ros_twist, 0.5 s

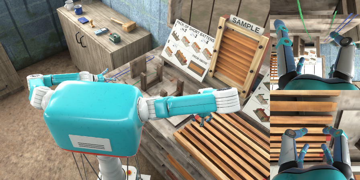R 208 -522 959, 1 0 -100, 100 4 1, 57, tips 0 -35 123, 35 0 123, 0 35 123, -35 0 123. L 496 94 931, 56 -53 -64, 16 82 -54, 100, tips 0 57 123, 90 0 114, 0 -57 123, -90 0 114. Base. Camera -686 -356 2093, 69 16 -71, 16 -98 -6

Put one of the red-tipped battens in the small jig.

right_twist: {linear: {x: -0.283, y: -0.041, z: -0.043}, angular: {x: 0.02, y: -0.01, z: 0.00}}
right_gripper: {position: 0.057}
right_thumb: {thumb_x: 0.000, thumb_y: 0.000, thumb_z: 0.000}
right_index: {index_x: 0.000, index_y: 0.000, index_z: 0.000}
right_middle: {middle_x: 0.000, middle_y: 0.000, middle_z: 0.000}
right_ring: {ring_x: 0.000, ring_y: 0.000, ring_z: 0.000}
left_twist: {linear: {x: 0.000, y: 0.000, z: 0.000}, angular: {x: 0.00, y: 0.00, z: 0.00}}
left_gripper: {position: 0.100}
left_thumb: {thumb_x: 0.000, thumb_y: 0.000, thumb_z: 0.000}
left_index: {index_x: 0.000, index_y: 0.000, index_z: 0.000}
left_middle: {middle_x: 0.000, middle_y: 0.000, middle_z: 0.000}
left_ring: {ring_x: 0.000, ring_y: 0.000, ring_z: 0.000}
cmd_vel: {linear: {x: 0.000, y: 0.000}, angular: {z: 0.000}}
